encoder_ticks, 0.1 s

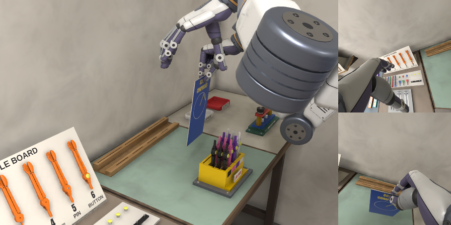R joints 25 15 13 129 14 -107 30, 528 -320 297, 29 24 -93, 86 -48 14, 0, tips 15 39 124, 17 51 125, 6 45 65, -10 42 58, -22 41 52. L joints 102 23 -74 106 69 -101 78, 523 20 432, 0 0 -100, -100 0 0, 96, tips 15 12 123, 21 -106 124, 4 -106 125, -13 -107 122, -28 -104 102. Torso joints 760. Base. Camera 444 787 643, 15 -91 -39, -98 -18 4
2336,2221,2201,3511,2208,832,2388,0,15,39,124,17,51,125,6,45,65,-10,42,58,-22,41,52,3210,2307,1202,3249,2836,900,2933,96,15,12,123,21,-106,124,4,-106,125,-13,-107,122,-28,-104,102,760,0,0,2048

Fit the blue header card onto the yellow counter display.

2312,2197,2148,3596,2155,784,2429,0,15,46,122,18,43,123,6,45,65,-11,42,58,-21,41,52,3210,2307,1202,3250,2836,900,2933,96,15,12,123,21,-106,124,4,-106,125,-13,-107,122,-28,-104,102,760,0,0,2048
